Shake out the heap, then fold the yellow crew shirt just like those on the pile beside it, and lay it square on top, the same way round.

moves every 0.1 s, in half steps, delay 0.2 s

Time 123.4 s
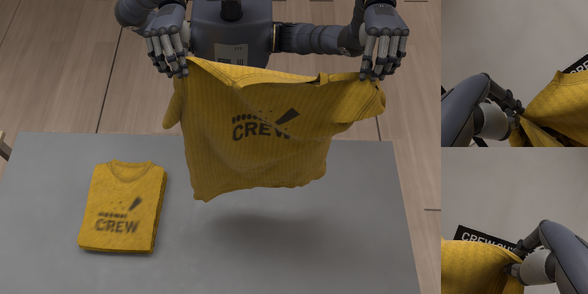C561 R476646377515568428478432430000t516538625i523549625m508549626r488547622l472549609e429686465 L567646372491571430509571570000t512457623i524448626m504444625r488451622l472450609e589702448

R501580553 L503580553e570570506
R500562542 L502562543
R499528520 L499530520
R501486492 L499490492
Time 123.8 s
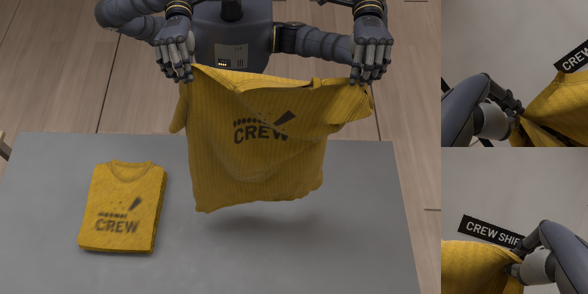C561 R476663387515567428478431431000t516538625i523549625m508548626r488547622l472549609e413690468 L568663382491570429509571569000t512457623i524448626m504444625r488451622l472450609e605717448

R499448465 L499450467
R499426451 L497426453
R497420451 L497418451
R496426455 L498422455
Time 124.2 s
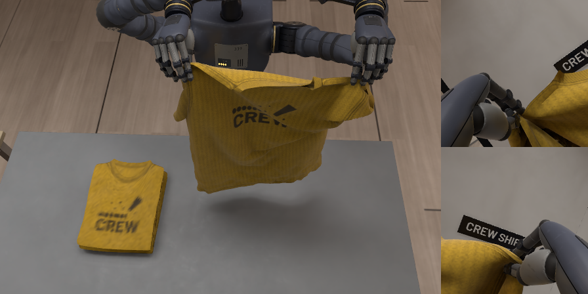C561 R476657383515568428478432430000t516538625i523549625m508548626r488547622l472549609e415689468 L568658379490571430509571570000t512457623i524448626m504444625r488451622l472450609e604716448

R498454473 L497452475
R499488496 L499490496
R501530522 L503532521
R502564543 L504564541
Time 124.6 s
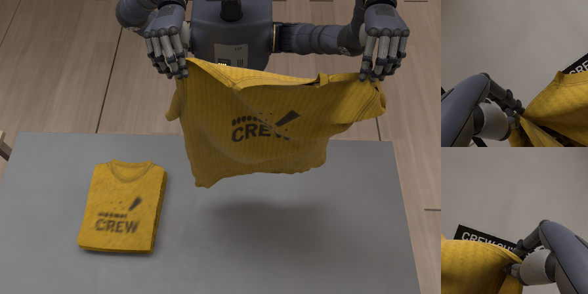C561 R476645375515568429478432430000t516538625i523549625m508549626r488547622l472549609e430686464 L567645371490571430510570570000t512457623i524448626m504444625r488451622l472450609e589702449

R501578551e420512525 L505578549e581574501
R501580553 L503580553e575568511
R500560542 L500562542
R499528520 L499530522
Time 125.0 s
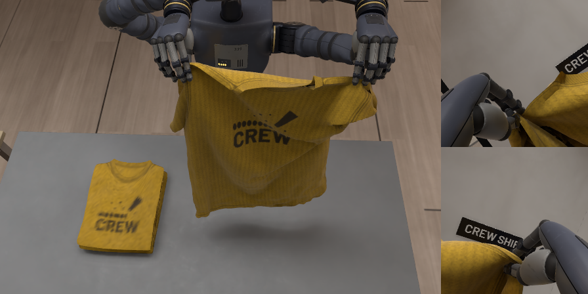C561 R476659384515567428478431431000t516538625i522549625m508548626r488547622l472549609e417688468 L568659379491570429509571570000t512457623i524448626m504444625r488451622l472450609e601713447

R499488490 L499490492
R499450465 L499448465
R499426451 L497424453
R497418451 L497420451
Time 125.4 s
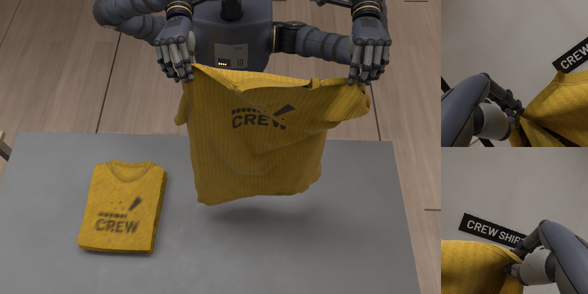C561 R476662386515568428478431431000t516538625i522549625m508548626r488547622l472549609e412690470 L568662381491570430509571570000t512457623i524448626m504444625r488451622l472450609e607719448

R498424457 L498424455
R499454476 L499452476
R499490494 L501490496
R498536512 L502536512
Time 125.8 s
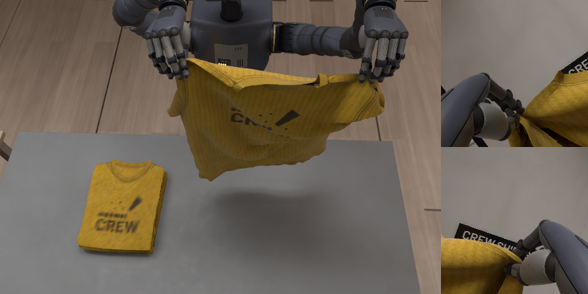C561 R476646376515569429478432430000t516538625i522549625m508549626r488547622l472549609e428686465 L567646371490571431510570571000t512457623i524448626m504444625r488451622l472450609e591703448

R501574524 L501576524e574574488
R500584526 L502584527
R499550518 L501552518
R499514508
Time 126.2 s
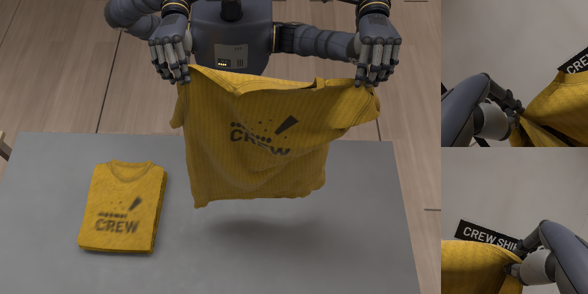C561 R476656379515568428478431431000t516538625i522549625m508548626r488547622l472549609e421688466 L568656374491570429509571570000t512457623i524448626m504444625r488451622l472450609e597710447

hold
hold
hold
hold
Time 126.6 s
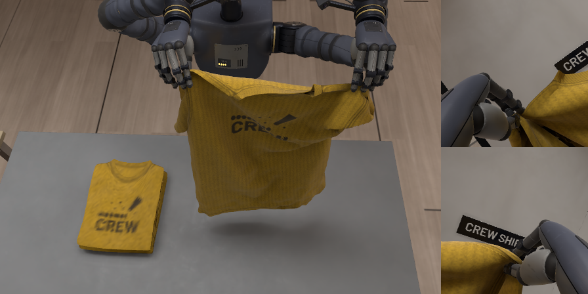C561 R476660381515568428478431431000t516538625i522549625m508549626r488547622l472549609e416690467 L568660376491570430509571570000t512457623i524448626m504444625r488451622l472450609e602716447

hold
hold
hold
hold
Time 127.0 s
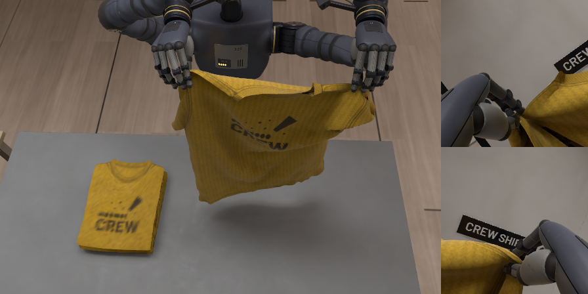C561 R476660380515568428478431431000t516538625i522549625m508549626r488547622l472549609e416690467 L568660376491571430509571570000t512457623i524448626m504444625r488451622l472450609e602716447

hold
hold
hold
hold
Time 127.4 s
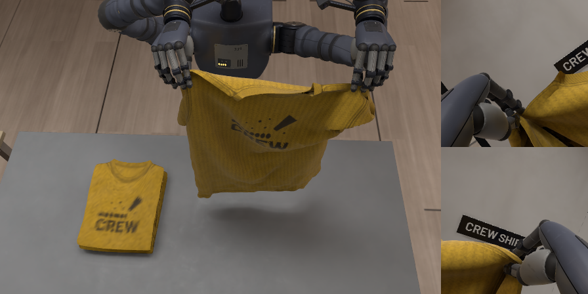C561 R476660380515568428478431431000t516538625i522549625m508549626r488547622l472549609e416690467 L568660376491571430509571570000t512457623i524448626m504444625r488451622l472450609e602716447

hold
hold
hold
hold
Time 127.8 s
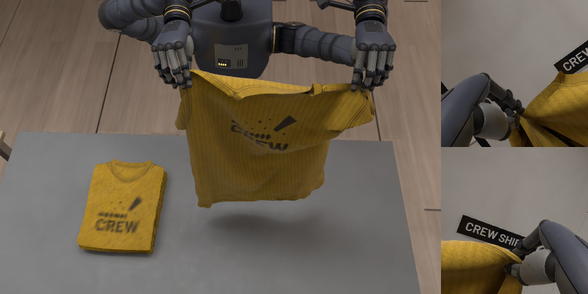C561 R476660380515568428478431431000t516538625i522549625m508549626r488547622l472549609e416690467 L568660376491571430509571570000t512457623i524448626m504444625r488451622l472450609e602716447

hold
hold
hold
hold
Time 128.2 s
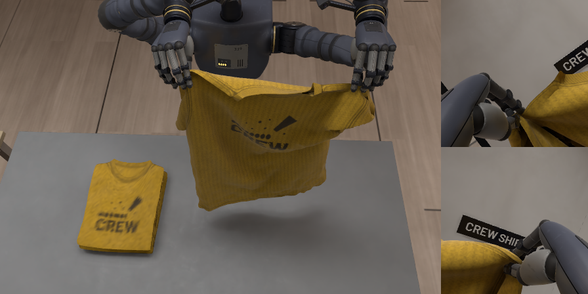C561 R476660380515568428478431431000t516538625i522549625m508549626r488547622l472549609e416690467 L568660376491571430509571570000t512457623i524448626m504444625r488451622l472450609e602716447

hold
hold
hold
hold
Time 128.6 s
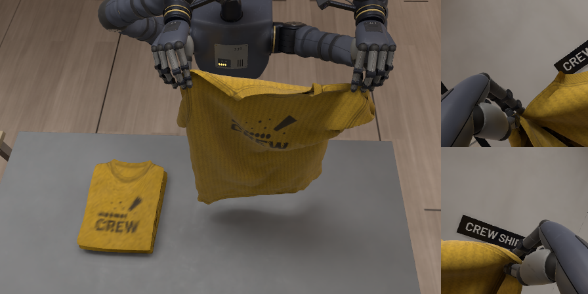C561 R476660380515568428478431431000t516538625i522549625m508549626r488547622l472549609e416690467 L568660376491571430509571570000t512457623i524448626m504444625r488451622l472450609e602716447

hold
hold
hold
hold
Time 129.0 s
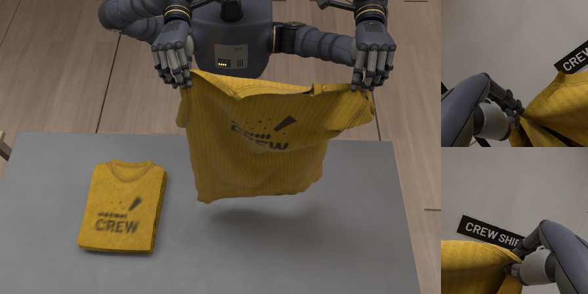C561 R476660380515568428478431431000t516538625i522549625m508549626r488547622l472549609e416690467 L568660376491571430509571570000t512457623i524448626m504444625r488451622l472450609e602716447

hold
hold
hold
hold
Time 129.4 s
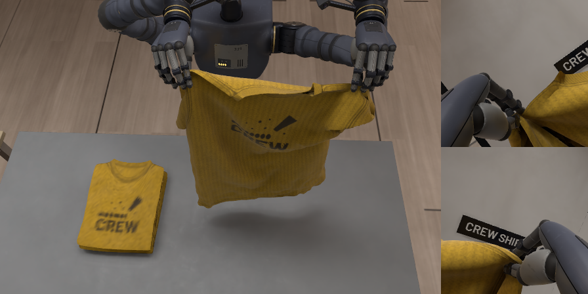C561 R476660380515568428478431431000t516538625i522549625m508549626r488547622l472549609e416690467 L568660376491571430509571570000t512457623i524448626m504444625r488451622l472450609e602716447

hold
hold
hold
hold
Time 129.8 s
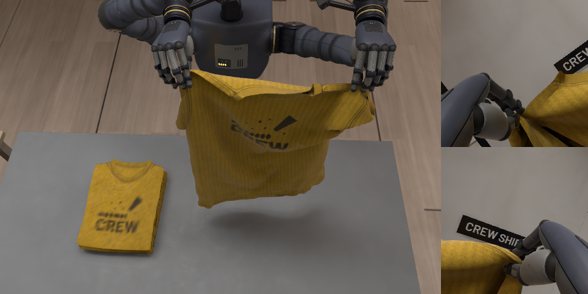C561 R476660380515568428478431431000t516538625i522549625m508549626r488547622l472549609e416690467 L568660376491571430509571570000t512457623i524448626m504444625r488451622l472450609e602716447

hold
hold
hold
hold
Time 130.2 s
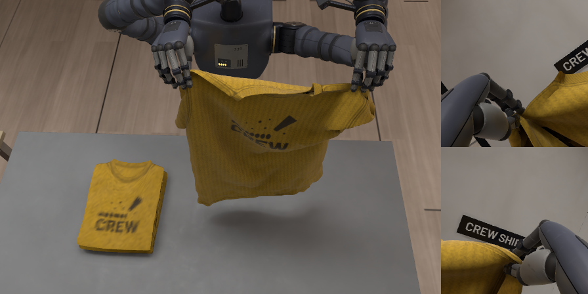C561 R476660380515568428478431431000t516538625i522549625m508549626r488547622l472549609e416690467 L568660376491571430509571570000t512457623i524448626m504444625r488451622l472450609e602716447

hold
hold
hold
hold
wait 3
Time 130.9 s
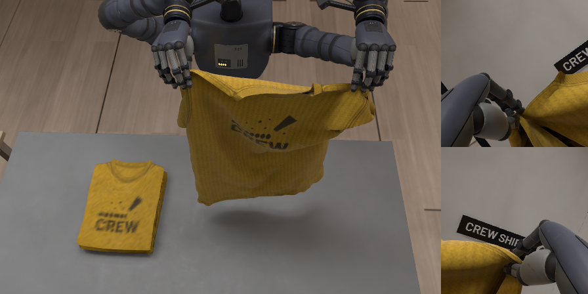C561 R476660380515568428478431431000t516538625i522549625m508549626r488547622l472549609e416690467 L568660376491571430509571570000t512457623i524448626m504444625r488451622l472450609e602716447

hold
hold
hold
hold
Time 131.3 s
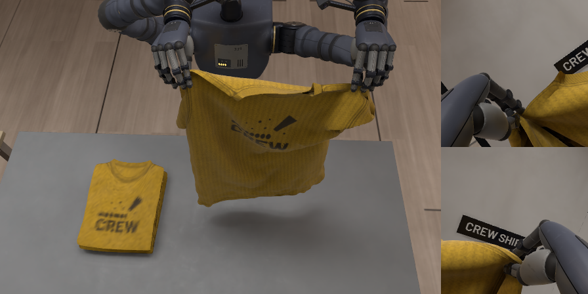C561 R476660380515568428478431431000t516538625i522549625m508549626r488547622l472549609e416690467 L568660376491571430509571570000t512457623i524448626m504444625r488451622l472450609e602716447

hold
hold
hold
hold
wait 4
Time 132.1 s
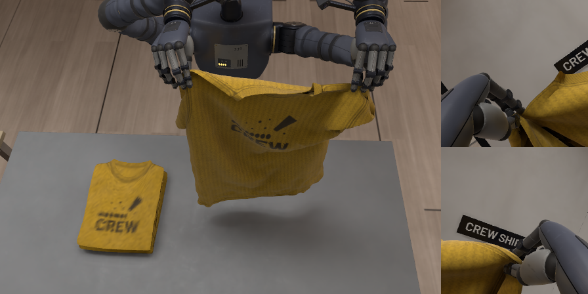C561 R476660380515568428478431431000t516538625i522549625m508549626r488547622l472549609e416690467 L568660376491571430509571570000t512457623i524448626m504444625r488451622l472450609e602716447

hold
R494498497 L495500505
R487498490502500500500 L488498510502502500500
R480500483502498500500 L481498518504502499500
R475500478 L473498522504504499500
R467500475500498498500 L466500527506504499500
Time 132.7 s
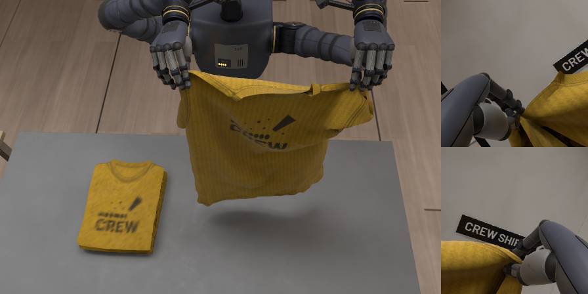C561 R475660379515568429478432430000t516538625i522549625m508549626r488547622l472549609e416690466 L567660377490571430510570570000t512457623i524448626m504444625r488451622l472450609e602715447

R465500473500496498500 L461500531506504501500
R468500471500496498500 L459500533506506501500
R470502471502498498500 L459500533508506499500
R470502471502498498500 L457500532508504499500
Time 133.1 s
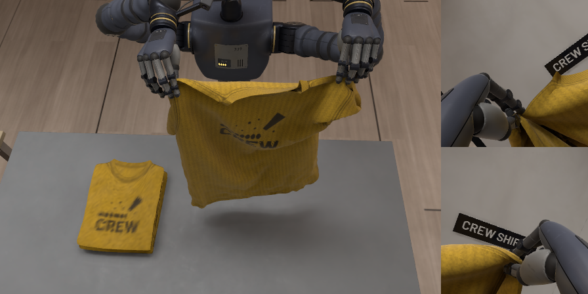C561 R469660374517569430479433429000t516538625i522549625m508549626r488547622l472549609e413693464 L560660383489574433512568573000t512457623i524448626m504444625r488451622l472450609e600713447

R472502472500498498500 L455502532506504499500
R472500472500496498500 L453502534506506499500
R474502472 L453500534508506499500
R475502474500498498500 L449500533508506499500
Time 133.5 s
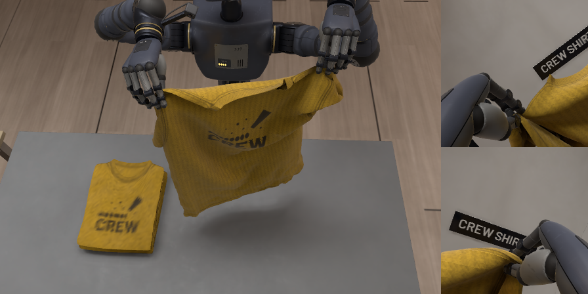C561 R462661367519569431480434428000t516538625i522549625m508549626r488547622l472549609e412695462 L550661390487577438515564576000t512456623i524448626m504444625r488451622l472450609e596710446

R477502475500498498500 L449502535506504501500e481482503
R478504473500498498500 L446502537506504499500
R478504473500496498500 L442504536506506499500
R476504472 L438504538506506499500
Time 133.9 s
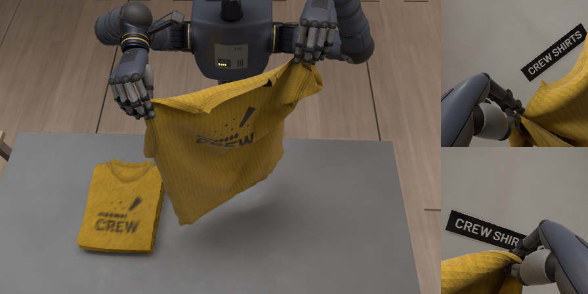C561 R456661361522570432480435427000t516538625i522549625m508549626r488547622l472549609e412697459 L539661398484580443518560578000t512456623i524448626m504444625r488451622l472450609e592706446

R476506470500498498500 L436504537508506499500
R480506473500498498500 L436504537508506499500e469476506
R481506475500498498500 L436504537506504499500e478472515
R485506478500496498500 L436506537506504499500e472474514
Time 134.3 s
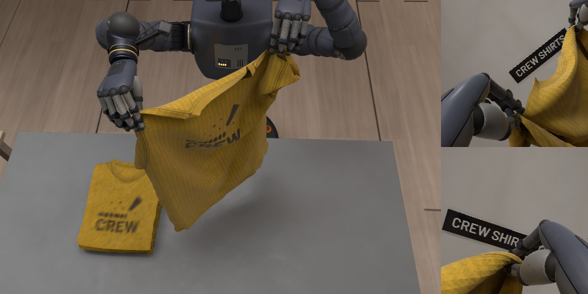C561 R452663355524570433481436426000t516538625i522549625m508549626r488547622l472549609e413699456 L525663406483583448522555580000t512456623i524448626m504444625r488451622l472450609e584702446

R487506478 L434506535506506499500e464478509
R489506480500498498500 L433506529506506499500e468476514
R490506482 L434506525506506499500e467474516
R494506485500498500500 L434506525506506499500e460480511
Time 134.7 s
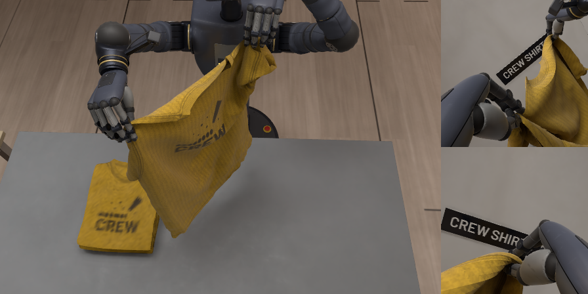C561 R448664349527570434482436425000t516538625i522549625m508549626r488547622l472549609e415701453 L511664414482586452526551582000t512456623i524448626m504444625r488451622l472450609e578696449

R500506488500496500500 L434504525506504501500e460480514
R500506488 L432506525506504501500e464474525
R497506490502498498500 L428506524506504499500e463470531
R497506490502498498500 L428506522504504499500e454476524
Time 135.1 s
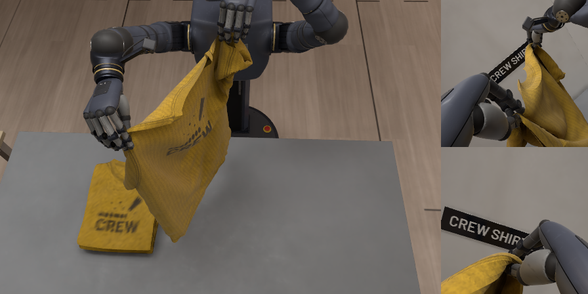C561 R447666346529570435483437424000t516538625i522549625m508549626r488547622l472549609e417702451 L496666420481588457529547583000t512456623i524448626m504444625r488451622l472450609e569691452

R497506490500498500500 L428506522504506499500e447486515
R499508490500496500500 L431506518506506499500
R499508492 L435506515506504499500
R499508494500498498500 L441508514504504499500
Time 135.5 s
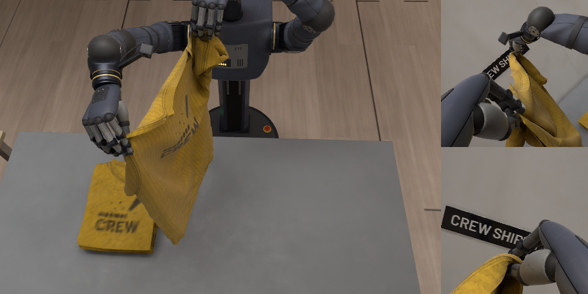C561 R446667343530570436484437424000t516538625i522549625m508549626r488547622l472549609e419703450 L480667425481590462533543584000t512456623i524448626m504444625r488451622l472450609e559686458

R499508496500498498500 L448508513504504501500e464494515
R500508498500498500500 L456508510504504501500e475490521
R502508500502498500500 L465508507e481490522
R502508500502498500500 L471508504502502500500e485492520
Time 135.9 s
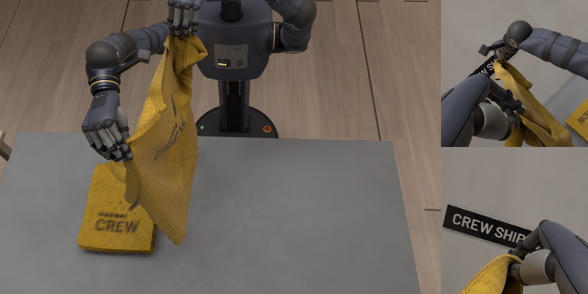C561 R446669341532571437485438423000t516538625i522549625m508549626r488547622l472549609e419704449 L466669428480592466536539585000t512456623i524448626m504444625r488451622l472450609e548685460

R502510498 L473510502e487492518
R500510498500498500500 L473510504e487492518
R498510500 L473510502e487492518
R500510500 L475510503e488494516
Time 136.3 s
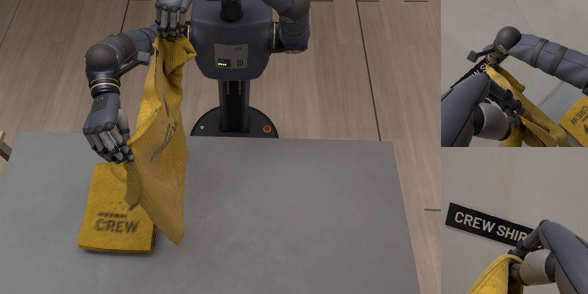C561 R446671341533571438486439422000t516539625i522549625m508549626r488547622l472549609e418705448 L459672429480593468537537585000t512456623i524448626m504444625r488451622l472450609e544683465

R500512500502498500500 L479512505e490496511
R502512500 L483512504e493498509
R502512500 L486510500e495498509
R500512500 L490510501e499498508
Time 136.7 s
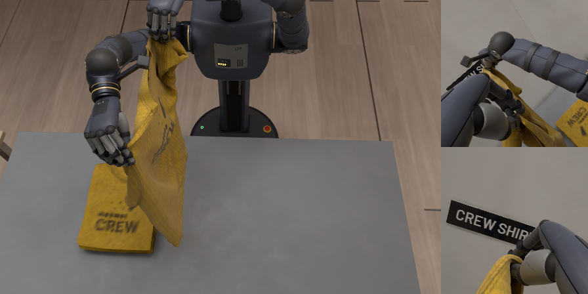C561 R446674341534572439487439422000t516539625i522549625m508549626r488547622l472549609e416707448 L453674430480593468537537585000t512456623i524448626m504444625r488451622l472450609e541681468

R500510500 L493510503e503496507
R500508500 L497508504
R502504500 L500504502
hold
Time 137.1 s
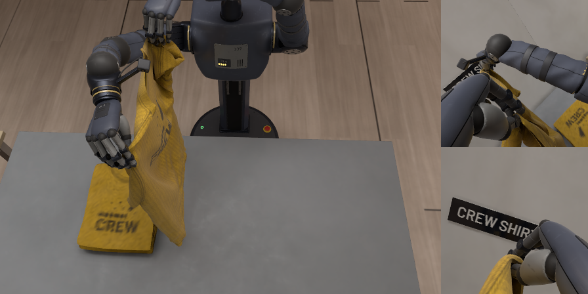C561 R446677341534572439487439421000t516539625i522549625m508549626r488547622l472549609e413708448 L451677430480593468537537585000t512456623i524448626m504444625r488451622l472450609e541681470

L502500500
hold
hold
hold
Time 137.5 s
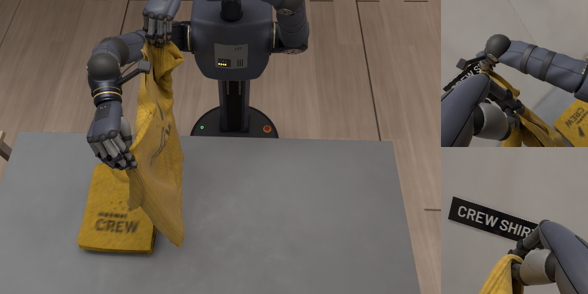C561 R446677341534572439487439421000t516539625i522549625m508549626r488547622l472549609e413709448 L451677430480593468537537585000t512456623i524448626m504444625r488451622l472450609e541681470

hold
hold
hold
hold
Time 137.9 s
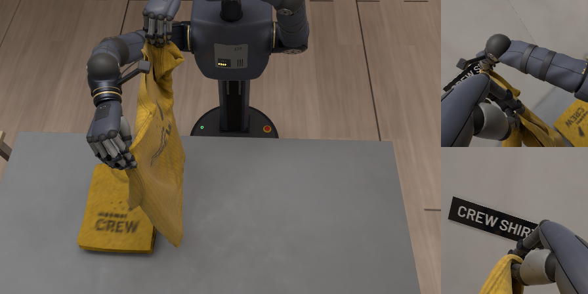C561 R446677341534572439487439421000t516539625i522549625m508549626r488547622l472549609e413709448 L451677430480593468537537585000t512456623i524448626m504444625r488451622l472450609e541681470

hold
hold
hold
hold
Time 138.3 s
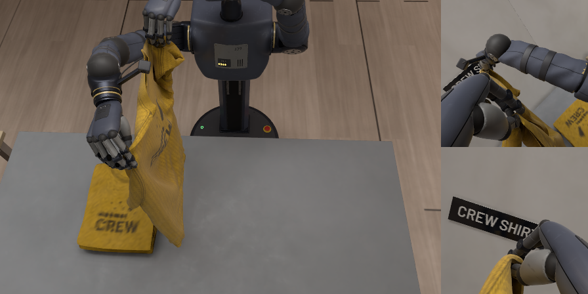C561 R446677341534572439487439421000t516539625i522549625m508549626r488547622l472549609e413709448 L451677430480593468537537585000t512456623i524448626m504444625r488451622l472450609e541681470

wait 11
R500506500500498500500 L500506500
R502514500502498500500 L502514500
R502524500502498500500 L502522500500498500500
R504532501502498500500 L504530501502496498500
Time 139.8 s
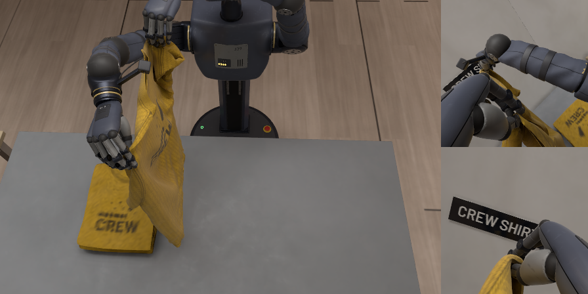C561 R446678341534572439488439421000t516539625i522549625m508549626r488547622l472549609e412709448 L451678430480593468537537585000t512456623i524448626m504444625r488451622l472450609e541681470

R508540501502496500500 L508540501502496498500
R510546499502496500500 L510546499502496498500
R512548498502496500500 L514548498504496499500
R516550498504496501500 L518550501504496499500e525502491
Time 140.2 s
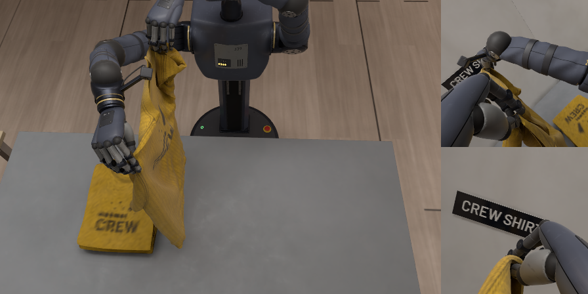C561 R447685341535573441489441420000t516539625i522549625m508549626r488547622l472549609e407712448 L451685430481593468535536586000t512456623i524448626m504444625r488451622l472450609e544681468

R522552499504494503500 L524552499502492498500e527500496
R533554499504492503500 L530552500502490498500e529500494
R545554498504492503500 L542554500504490499500e537502493
R555558498503492505500 L555558498505488497500e546502492
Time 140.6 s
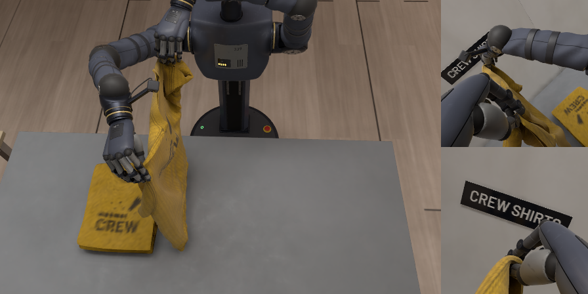C561 R451696340537574444492442419000t516539625i522549625m508549626r488547622l472549609e403717448 L455696429484594469532534588000t512456623i524448626m504444625r488451622l472450609e550682466

R565560497503490505500 L563558497505488497500e549504493
R569558496504490503500 L567558497503488496500
R565558497503492505500 L565558499505484497500
R563558499503492505500 L561558499505480497500
